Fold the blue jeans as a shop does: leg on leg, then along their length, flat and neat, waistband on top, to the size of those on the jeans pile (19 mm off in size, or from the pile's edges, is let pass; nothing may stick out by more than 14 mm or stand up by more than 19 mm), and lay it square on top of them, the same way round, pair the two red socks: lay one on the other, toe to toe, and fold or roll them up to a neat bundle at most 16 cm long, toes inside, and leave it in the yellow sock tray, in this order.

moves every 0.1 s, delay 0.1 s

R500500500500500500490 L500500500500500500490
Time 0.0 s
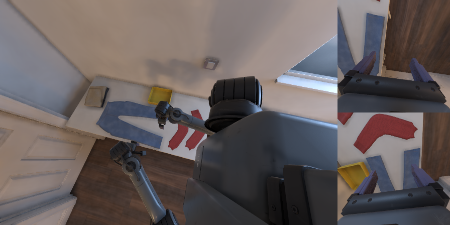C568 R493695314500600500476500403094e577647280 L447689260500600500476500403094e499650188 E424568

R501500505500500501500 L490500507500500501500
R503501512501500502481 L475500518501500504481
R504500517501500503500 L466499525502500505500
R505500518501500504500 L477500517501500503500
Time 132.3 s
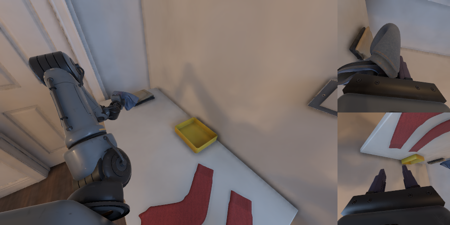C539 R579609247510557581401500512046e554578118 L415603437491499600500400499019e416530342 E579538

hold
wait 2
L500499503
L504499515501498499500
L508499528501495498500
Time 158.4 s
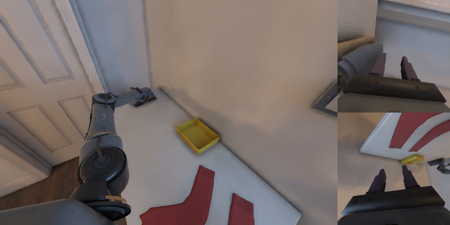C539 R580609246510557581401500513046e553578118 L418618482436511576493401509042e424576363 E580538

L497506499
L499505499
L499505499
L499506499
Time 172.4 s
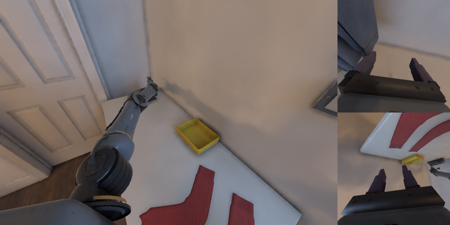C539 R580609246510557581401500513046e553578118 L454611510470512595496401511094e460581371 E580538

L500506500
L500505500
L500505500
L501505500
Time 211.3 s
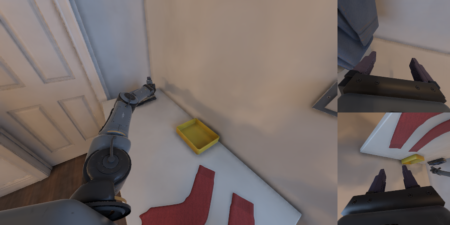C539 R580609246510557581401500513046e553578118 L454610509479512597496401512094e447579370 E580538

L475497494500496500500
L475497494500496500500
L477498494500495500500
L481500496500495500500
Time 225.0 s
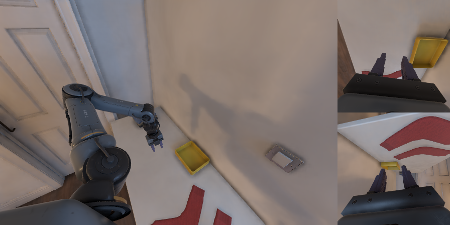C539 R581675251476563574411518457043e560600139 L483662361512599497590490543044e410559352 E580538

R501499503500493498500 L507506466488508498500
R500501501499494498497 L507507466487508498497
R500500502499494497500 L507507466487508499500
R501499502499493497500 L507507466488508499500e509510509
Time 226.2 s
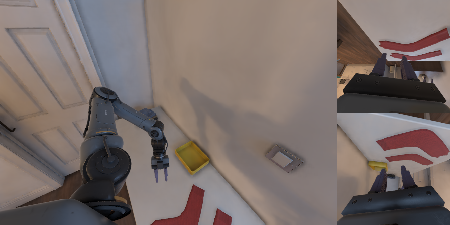C539 R581675254462567563430524432040e565594153 L492671317507581442599500511041e426569364 E580538

R499500500
L500500500
hold
R500500499 L501500500
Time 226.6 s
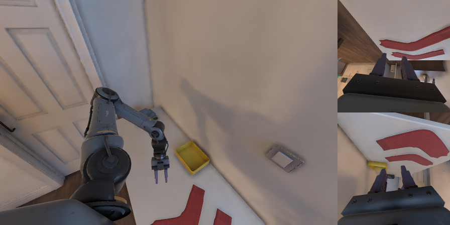C539 R581675254462568563431525432040e565593154 L492672316506581442599500511041e428569364 E580538

R500500498 L501500500500501499500 B500500502
R501500498 L502500500 B500500503
R501500497500501500500 L503500500500501500500 B500500504
R501500496 L504500499 B500499505
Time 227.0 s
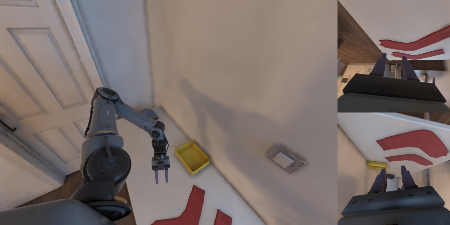C539 R582675253463568563431525432040e565593153 L492672316506581442600500510041e428569364 E580538

R501500495500501500500 L504500499500501500500 B500499506
R501500494500502500500 L504500499500502500500 B500499507
R501500494500502501500e498497493 L505500499 B500500509
R502501493500502501500 L507500498500502500500e505506504 B500499510
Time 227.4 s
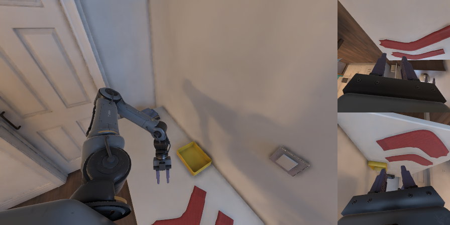C539 R582675251464568564429525434040e564594150 L494672316505581441600500507041e431571366 E580538

R502500493500502500500 L507500499500502500500e506507503 B500499511
R501500490500502500500 L507500498500502500500 B500499512
R502500490500503500500 L507500498500503500500 B500499513
R502500490500503500500 L509500498500503500500 B500499513
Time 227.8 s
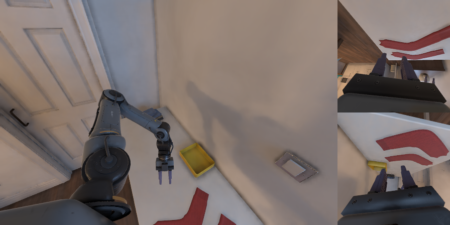C539 R583676247466567565427524437040e563593146 L497672315503581441600500504041e434573367 E580538

R503500488500503500500 L510500497500503500500 B500499514
R502500488500503500500 L510500497500503500500 B500499515
R501500488500503500500 L510500497500503500500 B500499517
R502500487500503500500 L510500496500503500500 B500498518
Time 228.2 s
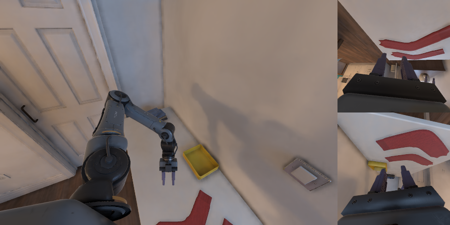C539 R584676242469568567424524440040e562594141 L502672314500581441600500499041e440575369 E580538

R502500486500504500500 L511500496500504500500 B500498518
R502500485500504500500 L512500496500504500500 B500498518
R502500485500504500500 L512500496500504500500 B500499519
R502500485500504500500 L512500495500504500500 B500499520
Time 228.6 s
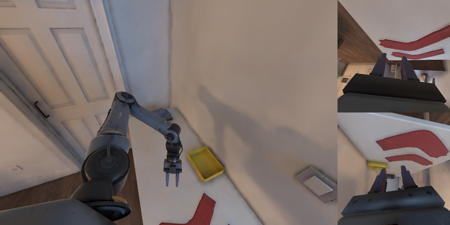C539 R585676235473568569420524445040e559594134 L507672312497581441600500494041e446578370 E580538

R500500484500504500500 L512500495500504500500 B500498521
R500500483500504500500 L513500495500504500500 B500498522
R500500483500504500500 L513500494500504500500 B500498522
R500500483500504500500 L513500494500505500500 B499498522
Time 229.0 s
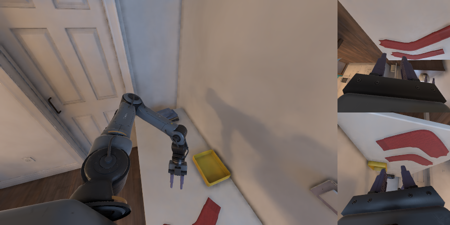C539 R585676228478568570417525450040e556594126 L512672310493581442599500487041e454580371 E580538

R500500482500505500500 L513500494500505500500 B499498523
R500500482500505500500 L513500492500504500500 B500498523
R500500483500504500500e490496484 L513500493500504500500 B500498523
R500499482500504500500e490495484 L514500493500505500500 B500498524
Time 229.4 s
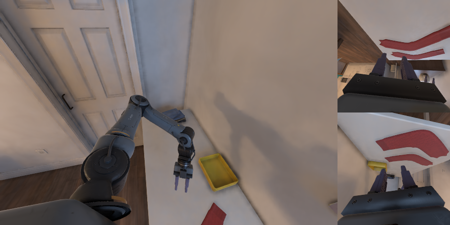C539 R585676220483568572414525456040e551593119 L518672307489581442598500480041e463583371 E580538

R498500481500505500500e487497482 L513500492500505500500 B500498524
R498500481500505500500e487498483 L513500492500505500500 B500498524
R498500482500505500500e487498484 L513500492500505500500 B500498524
R498500482500505500500 L513500491500505500500 B500498525
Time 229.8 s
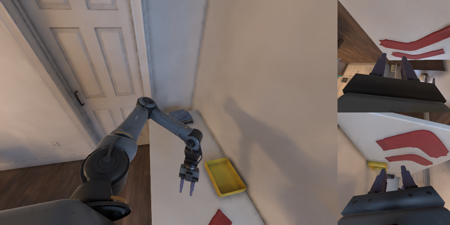C539 R584675212488568573411525463040e546592111 L524672303484581443596500473041e473585371 E580538

R497500481500505500500 L512500491500505500500 B500498525
R496500481500505500500 L513500491500505500500 B500498524
R496500482500504500500 L513500491500505500500 B500498523
R497500482500504500500 L512500491501504500500 B500498524
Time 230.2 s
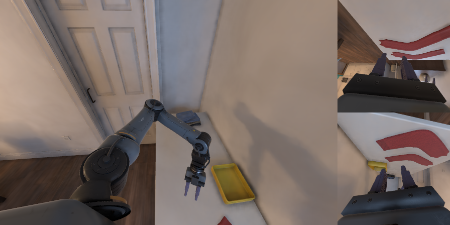C539 R583676204494568573408525470040e540591104 L530672299480581445594500465041e482587368 E580538

R496500483500505500500 L512500490500504500500 B500498524
R495501483500505500500 L511500490500505500500 B500498523
R495500483500504500500 L511500490500505500500 B500498523
R496500483500504500500 L511500490500504500500 B500498523
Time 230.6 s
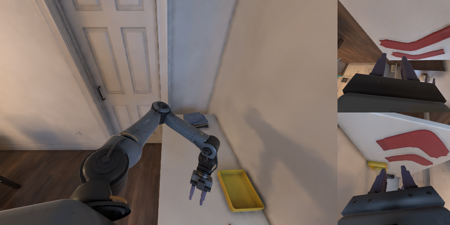C539 R581676196499568574406525476040e533590098 L535672295476581447591500459041e491589365 E580538

R495500484500505500500 L510500491500504500500 B500499522
R494500484500505500500 L509500491500504500500 B500499521
R495500485500504500500 L509500491500504500500 B500498521
R495500485500503500500 L510500490500504500500 B500498520
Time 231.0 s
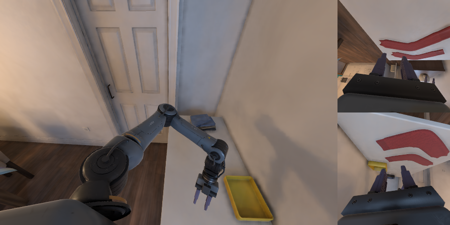C539 R579676188505568573405525483040e526589093 L539672291472581448588500453041e499590362 E580538

R495500485500504500500 L509500490500504500500 B500498520
R494500487500504500500 L508500491500504500500 B500499519
R494500488500503500500 L507500492500504500500 B500499518
R495500488500503500500 L507500492500504500500 B500498517
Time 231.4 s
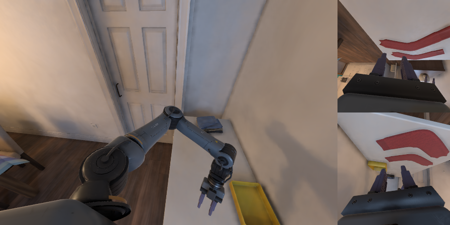C539 R576676182509568573404525488040e520587090 L543672286469581450585500447041e505591358 E580538

R495500488500504500500 L507500491500503500500 B500498517
R495500488500504500500 L507500491500503500500 B500499516
R494501490500503500500 L506500493500503500500 B500499515
R495500491500502500500 L506500494500503500500 B500499514
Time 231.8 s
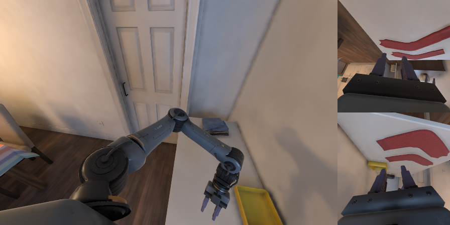C539 R574676177513568572403525494040e515586087 L546672283466581452582500443041e511591354 E580538

R496500491500502500500 L505500493 B500499513
R496500492501502500500 L505500494500502500500 B500499512
R496500493501502500500 L504500495500502500500 B500499511
R497500493500502500500 L503500495500502500500 B500499510
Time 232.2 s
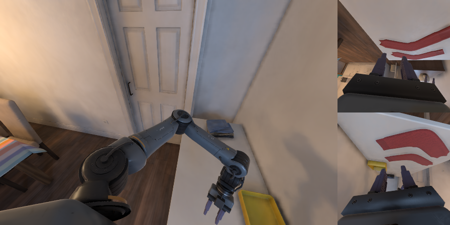C539 R572676173515567572403525497040e511584085 L549672280465581453580500440041e515592351 E580538

R497500494500502500500 L503500495500502500500 B500499509
R497500495500502500500 L503500496 B499499508
R497500495 L502500496500501500500 B499500506
R497500496500501501500 L501500497500502500500 B500500505
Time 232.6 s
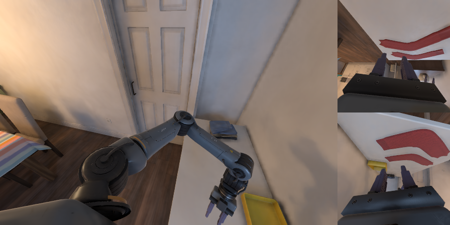C539 R571676171517567572403525500040e508583084 L550672278464581453579500438041e517592349 E580538

R499500498 L502500498 B501500504
R500499498 B500500504
L501500499
R499501499500501500500
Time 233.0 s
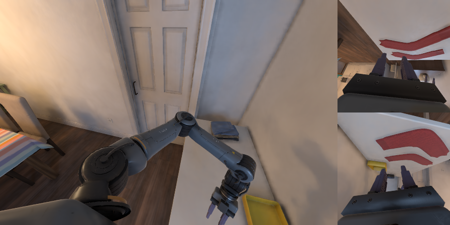C539 R570675169517567572403524501040e507583084 L551672277463581454578500437041e518592348 E580538

hold
R500500500
hold
hold
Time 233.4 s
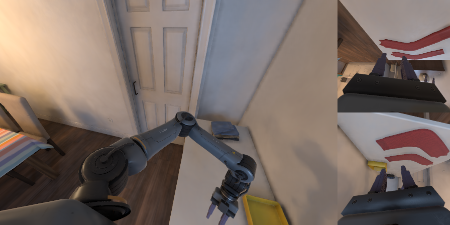C539 R570676169518567572403524501040e507583084 L551672277463581454578500437041e518592348 E580538

hold
E496502
E480507
E454517
E422528
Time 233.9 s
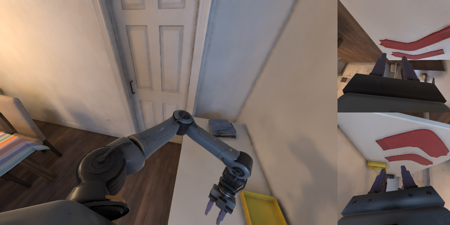C540 R572675173515567572403524497040e514583084 L548672279465581452581500441041e513591348 E577539

E393539
E369547
E353553
E346556
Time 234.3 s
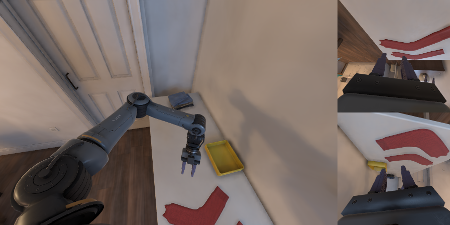C549 R591672214480567571415524453040e580579108 L521668297491581442599500485041e457588342 E550549

E347555
E358552
E376545
E403535
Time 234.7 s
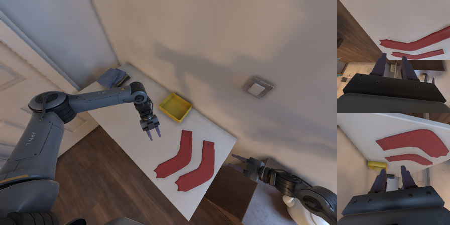C563 R584669277440567543463524411040e640576186 L477665299529581448587500549041e399585295 E512563

E434524
hold
hold
hold
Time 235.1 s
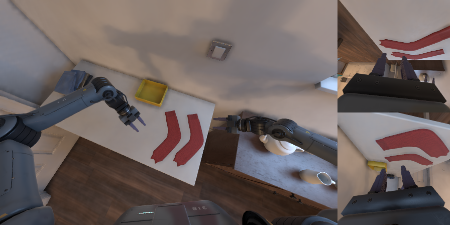C569 R569667300430567525489524404040e648574229 L460663291542581459570500571041e387583266 E495569

hold
hold
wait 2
R497504505499499498500 L510504492501500501500e501498502
R493508510498498496500 L520508483502501502500e502498502
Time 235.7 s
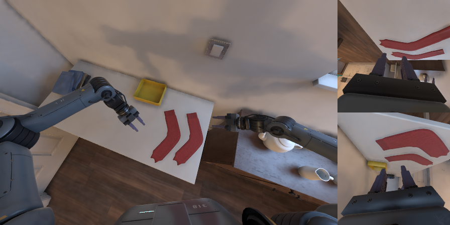C569 R569668301431568524491524403040e648574231 L461664291543581459569500572041e387583265 E495569

R492508511497497495500 L523509481e503503502
R492509510497497495500 L523509481502500501500
R492510510497497495500 L523510481502500502500
R492510510497497494500 L523510482502501502500
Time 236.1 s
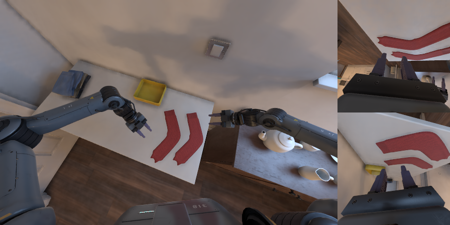C569 R565671306435574518497520402040e646577239 L471668282540583461570500571041e388584266 E495569

R492510511497498494500 L523510483502501502500
R492510510497498495500 L522511483502501502500
R492511508497497495500 L522512483502501502500
R492511509497497495500 L522512483
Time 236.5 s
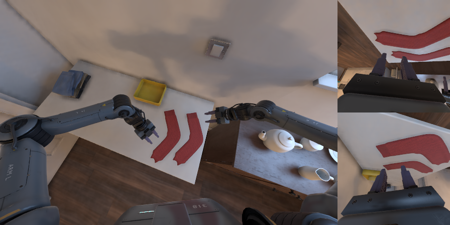C569 R561676310440579512502516401040e642580249 L481673274536586463571500570041e393589268 E495569

R492510509498498495500 L522512483502500501500
R491511508498498495500 L522512484502501502500
R491512507497497495500 L522513484502501502500
R492511508497497495500 L522513485502500502500
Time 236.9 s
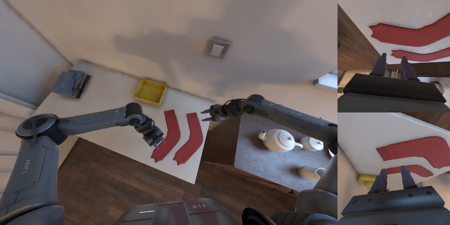C569 R557681314446584506507511401040e636583258 L491678267534587465572500569041e399595271 E495569

R491512507497498495500 L523513485502500502500
R490513506498499495500 L525514484502501502500
R489513507499499496500 L526516483502501502500
R489514507498499496500 L526516484502501501500
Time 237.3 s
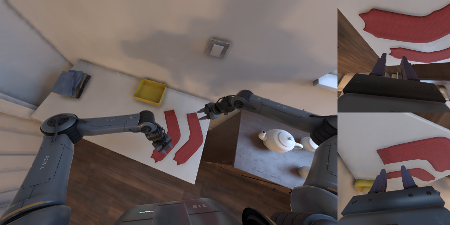C569 R553687317452588501511507401040e629586267 L502685260531589467573500569041e409601274 E495569

R489514507498499496500 L526516484502501501500
R489514507498499496500 L525517485502500502500
R491514506498499496500e481504516 L523517486502500502500
R492514505499499496500 L520516488503501502500
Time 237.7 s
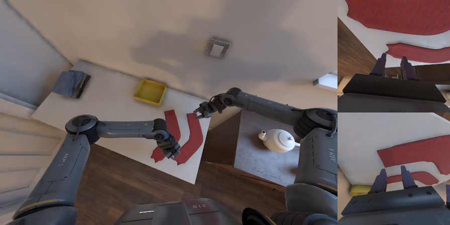C569 R548693320458591497513503401040e621589274 L513692253528591469573501568041e422608275 E495569

R493513505499499496500 L515515491
R495513502498499496500 L511514492502500501500
R496512502 L507513495502500501500
R497512502 L505512496
